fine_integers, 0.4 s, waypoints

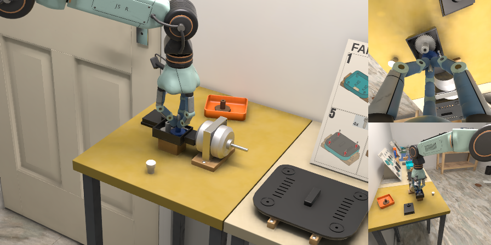R 445 493 934, -2 2 -100, 59 81 1, 2, tips 0 -8 146, 8 5 146, -8 5 146. Camera 1320 -379 1650, -60 62 -50, 70 71 3
44531,49346,93446,-9649,-29665,-206,204,0,-777,14608,842,489,14600,-810,506,14553

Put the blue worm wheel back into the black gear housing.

44517,49338,94306,-9648,-29664,-207,968,0,-1268,14621,1254,714,14631,-1225,739,14579
